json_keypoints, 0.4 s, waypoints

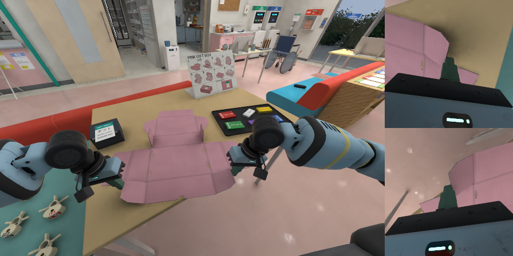R 440 -207 812, 2 23 -97, 4 97 23, 0. L 456 195 814, -1 -23 -97, 3 97 -23, 0. Base. Head -9 41. Camera 218 -14 1252, 74 -12 -66, -16 -99 0
{"right": {"points": [437.7, -234.2, 928.7, 439.2, -216.9, 809.6, 439.9, -197.4, 814.1]}, "left": {"points": [457.1, 221.9, 930.5, 456.4, 204.5, 811.3, 455.8, 185.0, 815.9]}, "base": [0.0, 0.0, 0.000], "head": [-0.165, 0.721]}

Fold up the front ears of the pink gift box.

{"right": {"points": [436.7, -235.4, 941.9, 440.1, -189.5, 830.6, 440.7, -171.4, 839.9]}, "left": {"points": [456.1, 222.2, 945.0, 455.0, 176.4, 833.6, 454.4, 158.4, 842.9]}, "base": [-0.1, 0.1, 0.000]}
